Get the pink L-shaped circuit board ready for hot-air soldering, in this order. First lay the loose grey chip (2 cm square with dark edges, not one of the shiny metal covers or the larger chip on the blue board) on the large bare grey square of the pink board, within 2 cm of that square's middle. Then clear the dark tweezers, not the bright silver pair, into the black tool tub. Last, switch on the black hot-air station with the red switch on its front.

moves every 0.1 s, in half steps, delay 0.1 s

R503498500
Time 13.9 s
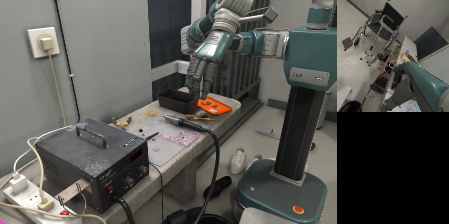C526 R527555396500600500436500423096t515488623i521606624m504606625r487607622l472604602e524541489

Rm500498500
Ri498500500m500481499r500489501l500498501
Ri496500500m500456485r500458494l502476507
Ri495500500m502445462r502437467l506446496
Rm502459456r503449447l507439468
Ri498500500m502482469r502477457l505461455
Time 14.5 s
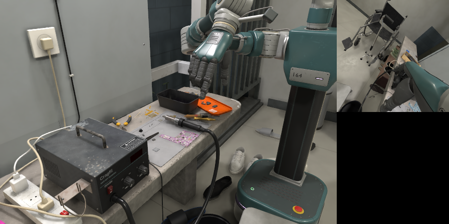C526 R527555396500600500436500423076t515488623i517605624m505553599r488550603l476562606e524541489

Rl501489465
Rm500499494l500500486
R503500500i500499500m500500495r500501495l500501493
R495510509500508500500t500506501i500494501
R482526522500522500500t500511501i500489501
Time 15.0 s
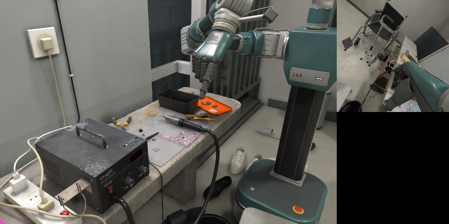C526 R527555396500600499436500423071t515488623i516604624m506543575r490540568l478538561e524541489

R472538532500532500500t500512501i500486498
R467544536500536500500t500511499i499486492
R466546537500538500500t500511494i500486485
R466546537501538502500t500512485i501489485
R466546537501538502500t500511484i501490491
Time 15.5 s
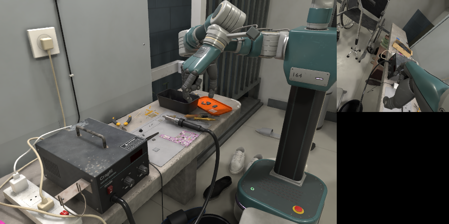C526 R518566405500600499415500447039t515507621i515580613m506543574r490540566l478539559e522545495

R466544537500538500500t501509488i501491497
R467546539500538500500t501511495i500496500
R466546537501538502500t500503500i500499500
R466546537503538500500t500504499i501494498m500500499r500500498l501501499
R466546537502538499500t500499500i500498500m500500501r501500500l501500500
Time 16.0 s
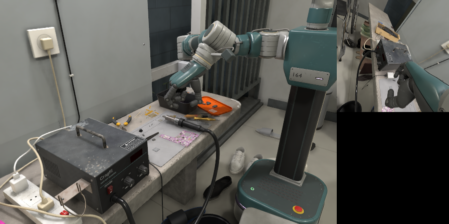C526 R508579415500600499402500479021t516521607i517572608m506543574r490540566l478539559e520550500

R464546538500538500500t501502499m500500501r500500501
R465546540501538502500t500501499i500500501m500500501r500500501l500500501
R466546537501538502500t500506498i501495498m500500498r500500498l500500499
R466546537500538500500t500502500i500501500m500501500r500500499l500500501
R467548536500538500500e499506506
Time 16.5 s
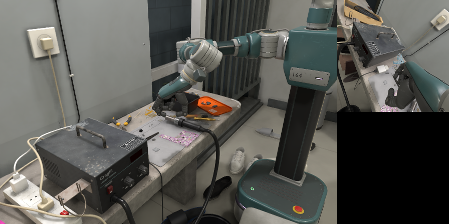C526 R498592425500600500401500515015t517525605i518567607m506543573r490540565l479539559e520555504

R467548536501538502500i499503501m500500501r500500501l500500501e500504503
R471550531501538502500
R473556527500538500500
R476562521500538500500
R480564516500536500500
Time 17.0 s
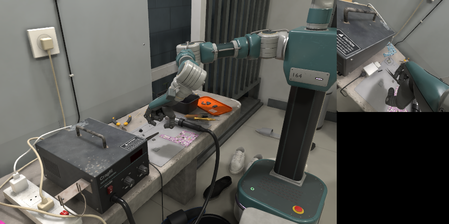C526 R489606434500600500412500548017t517525606i517570608m506544574r490540566l479539560e520559504

R485566510500526500500
R490564503500512500500
R493554501
R496540498
R500524497
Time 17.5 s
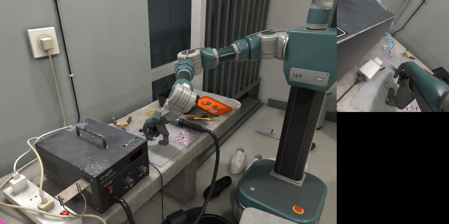C526 R485623435501600500421500562017t517525606i517570608m506543574r490540566l479539560e522566501

hold
hold
hold
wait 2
R503496500
hold
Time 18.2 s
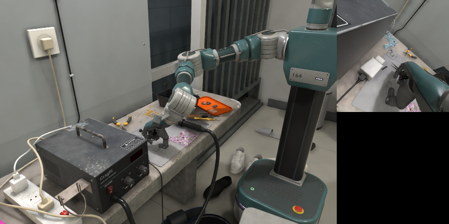C526 R485625435500600500421500561017t517525606i517570608m506543574r490540566l479539560e522567500

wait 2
R503500500
R504504502
R502510503
R502510503
R502510503
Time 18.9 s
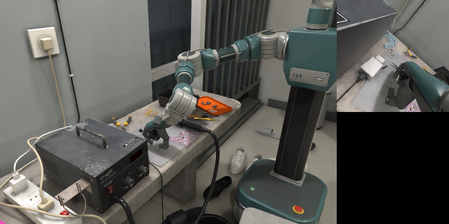C526 R485626435500600500421500561017t517525606i517570608m506543574r490540566l479539560e522568500

R501510502
R501510502
R503510500
R503510500
R503510500
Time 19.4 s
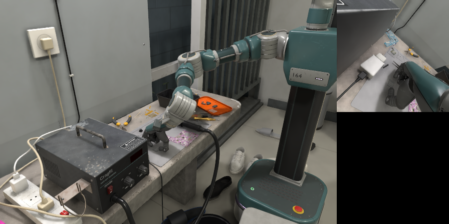C526 R485629436501600500421500561017t517525606i517570608m506543574r490540566l479539560e522569501

R503510500
R503498500
R503496500500500500500
hold
hold
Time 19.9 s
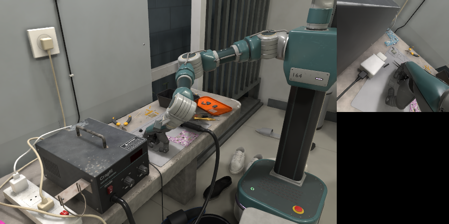C526 R485630436500600500421500561017t517524606i517569607m506543574r490540566l479539560e522569501

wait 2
Rt500502500i500499500
Rt501505500i501495500
hold
Ri501495500
Ri500495500
Rt500501500i500495500
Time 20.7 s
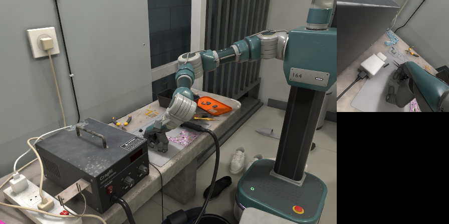C526 R485630436500600500421500561009t518529606i518564608m506543574r490540566l479539560e522569501

Rt500502500i500495500
Rt500503500i501495500
R502500499t500500499i500499499
Rt500503498i501497498m500500498r500500498l500501498
Rm500500497r500500497l501500497
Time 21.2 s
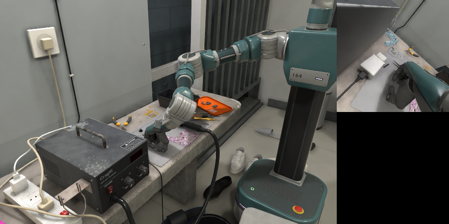C526 R485630436500600500421500561007t518530607i518561608m506543574r490540566l479539560e522569501

Rt501504498i501496498m500500497l501500497
Rt500503498m500500497r500500497l501500497
Rm500500497r500500497
Rm500500497r500500497l500500498
R503498500m500500497r500500497l500500498
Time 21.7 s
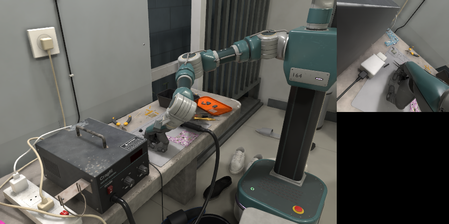C526 R485630436500600500421500561006t518531606i518561608m506543569r490540561l479539555e522569500

R503490500
R501482502m500500497r499501498l500501498
R505466503
R512454509
R527458522503500500500m500501499r500502499l500501499
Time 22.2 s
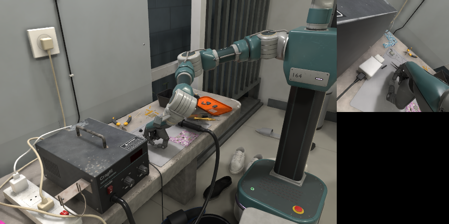C526 R486625436500600500421500561006t518531606i518562608m506543565r490541558l478540553e522568501

R545468538506498498500
R561482549508496494500e493470539
R568492554509498493500e493456539
R569498555509498493500e494454535
R566500555509498493500e497464535
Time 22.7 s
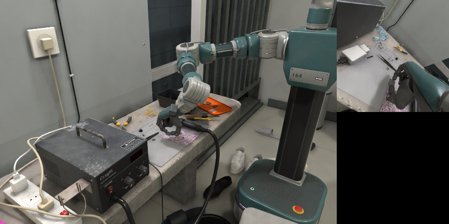C526 R499619448503600506420499560007t518531606i518562608m506544564r490542557l478541552e520560510

R562502553508498494500e499468531
R557504547508498494500e499466521
R547514537e499474511
R534526527e500492510
R520532515
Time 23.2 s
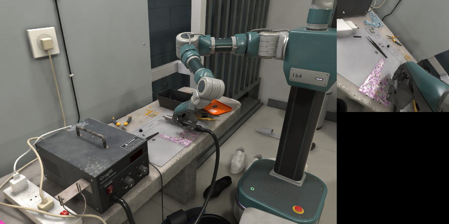C526 R514622460507599511419500558007t518531606i518562608m506544564r490542557l478541552e520552517

R511534507
R504528502
R503520500
hold
R503502500
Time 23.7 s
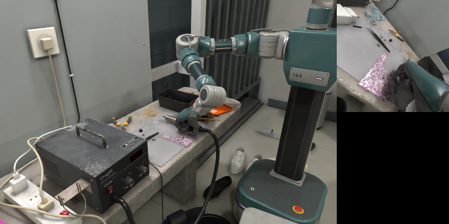C526 R515629461508599511419500558007t518531606i518562608m506544564r490542557l478541552e520554517

hold
hold
Rt500502499i500497499
Rt500501500i500499500
Rt500499500i500501500
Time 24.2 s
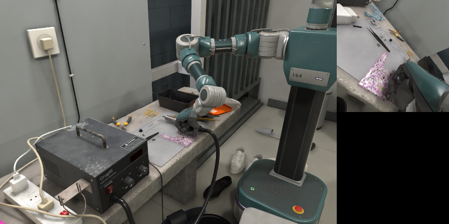C526 R515629461508599511419500558007t518531607i518562608m506544564r490542557l478541552e520554517

Rt500498500i500502500
Rt500497501i500503500
Rt500496501i500504500
Rt500495500i500504500
Rt499495500i499504500
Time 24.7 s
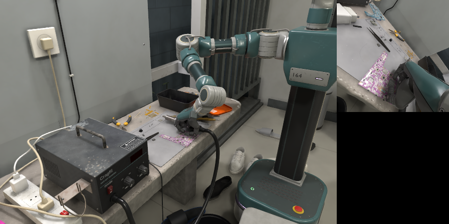C526 R516629461508599511419500558011t518528607i518565607m506544564r490542557l478541552e520554517

Rt499496500
Rt500499500
R501496502t499500500i499502501m500499506r500498505l501498504
R501486502t500503499i500498500m500499509r500498508l501498507
R503474500t500504499i500496499m500500505r500499504l501499504
R503464500m500501498r500501498l500501499
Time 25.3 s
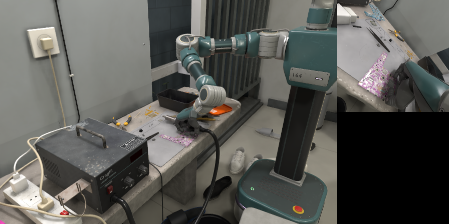C526 R515628461508599511419500558016t517525606i517568608m506543570r490541562l479539556e520554517

R503460500t500500501i500501500m500500503r500500502l500500502
R503464500t500499501m500499504r500499503l500500502
R502474499m500500505l500500502
Rr500500502l500500501
R501496502e502488499
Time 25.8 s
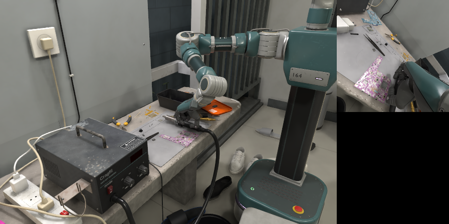C526 R516620461508599511419500558013t517527607i517567607m506543574r490540565l479540559e520551519

hold
hold
hold
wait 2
R503500498
hold
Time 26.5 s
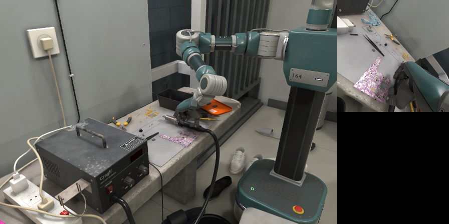C526 R516619461508599511419500558014t517527607i517567607m506544575r490540566l478539559e520549519

R503500500
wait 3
Rt500498503i499502504
Rt501490512i498513514
Rt501477517i497528517
Rt498468513i499530511
Rt498473505i501522502
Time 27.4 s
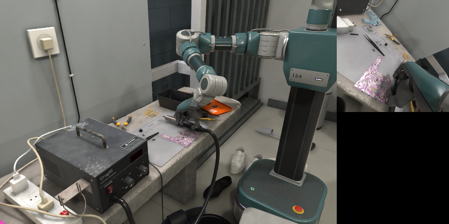C526 R516620461508599511419500558032t518516619i515582622m506544575r490540566l478539559e520549519

Ri501510499
Rt499494499i500505499
Rt499497499
R500498500t499501500i500499500
R485498497500502503500t500508501i500493502
R463496491498506504500t500511501i500489501
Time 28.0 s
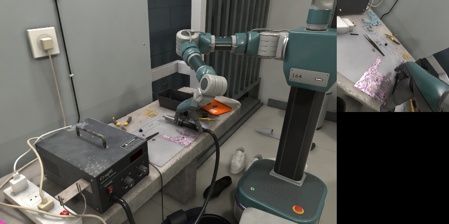C526 R516620461508599511419500558070t515489623i515605624m506544575r490540566l478539559e520549519

R440492486495510504500t500514500i500490500
R424488481494514505500t500512500i500493499
R414488478493514508500t500512500i500491499
R410488477492514509500t500513500i500488500
R414488481493514508500t500513500i500488500
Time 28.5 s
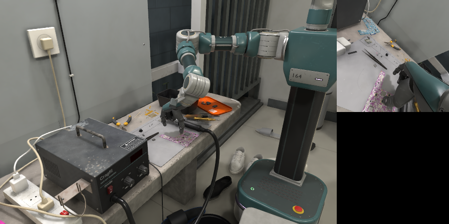C526 R498618457505600507425499566044t515507624i515589625m506544575r490540566l478539559e520549516

R422490482494514505500t500511500i500488500
R434498484494512505500t500509500i500489500
R446506486495510507500t500501500i500496500m500500499r500500499
R465514492497506505500t500498500r499500500
R483520495t500502500i500498500r499500500
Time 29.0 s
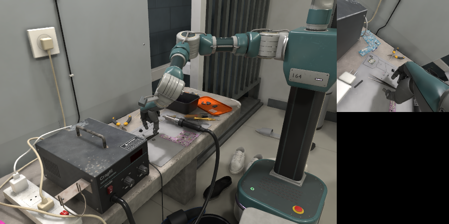C526 R478617452501600501433500574020t515523624i515571625m506544574r490540566l478539559e520549510

R494514499t500505499i500494499r500500499
Rt500501500i500499500r501500500
Rt500502500i500498500
Rt500506499i500494499m500500499r500500499l501500499
R503500500t500501500i500499500m500500501r499500500l501500500
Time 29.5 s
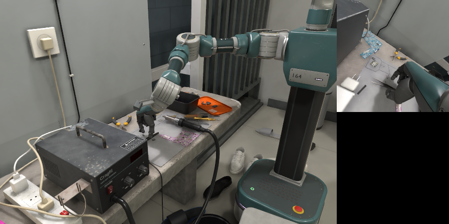C526 R475620452500600500434500575018t515524624i515569625m506544574r490540566l478539559e520551508

R503510500m500500501
R502522503t500502501i500498501r500500501l500500501
R502526503
R502520503t500505500i500495500
R503510500t499506500i500494500
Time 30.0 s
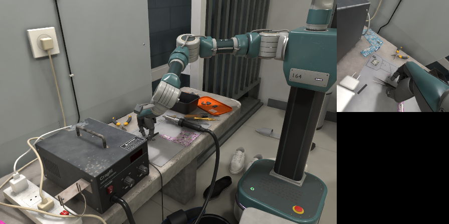C526 R475624452500600500434500575011t516528625i516565626m506544574r490540566l479539560e520552508

Rt499505500i500494500
Rt500505500i501494500
R503502500t500505500i501493500
Rt500505500i501493500
Rt500505500i501492499
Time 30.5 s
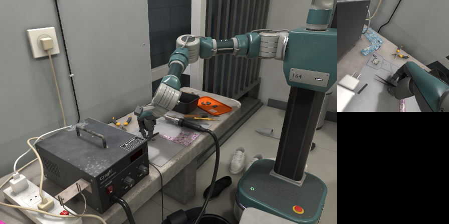C526 R475625452499600500434499575001t515535625i516559626m506544574r490540566l479539560e520553508

Rt500505500
Rt500502499i501494498
Rt501507497i501491497m500500499r500500499l500500499
Rt501512495i502486495m500500497r500500497l500500497
Rt502515494i503484494l501500497
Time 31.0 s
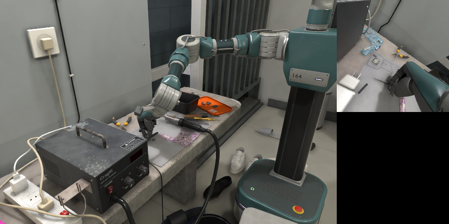C526 R475625452500600500434500575000t515539624i516553626m506544574r490540566l479539560e520553507

Rm500500497r500500497
R503500500m500500497r500500497l501501498
R503488500m500500497l501500498
R500470500m500500497r500500497l500500498
R501448502m500500497r500500497l500500498
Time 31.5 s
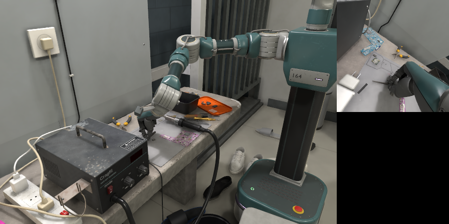C526 R476625452500600500434500575000t515541624i520552626m506544569r490540561l479540555e520553508

R505434506498498501500
R511430517500486500500t503513496m500500497r500501497l500501498
R515436529501472502500e503466559
R521450542501464502500e506478579
R525464551500462500500t503513495m500501498r500501499l500501499e512488593
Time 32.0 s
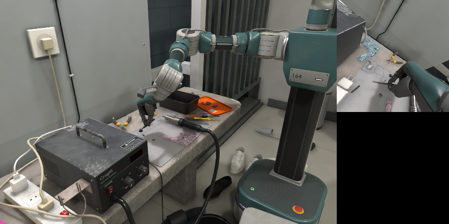C526 R477609455499600500426499568000t516541624i520552626m506544565r490541557l479541552e520546516

R527480560500464500500
R530488563500464500500
R531494565502462499500t503513495r499501499
R532496564502462499500
R532496564500464500500
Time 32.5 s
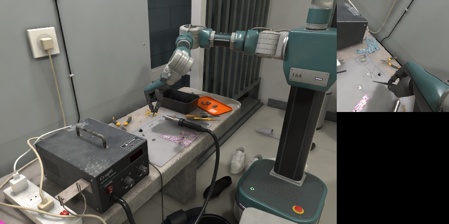C526 R484604471499600500408499538000t516541624i520552626m506545563r490542556l478542551e525546542

R530496563500464500500
R530498563500462500500
R531498565499462498500t504513495r500501500
R531496565499462498500
R530496563500464500500
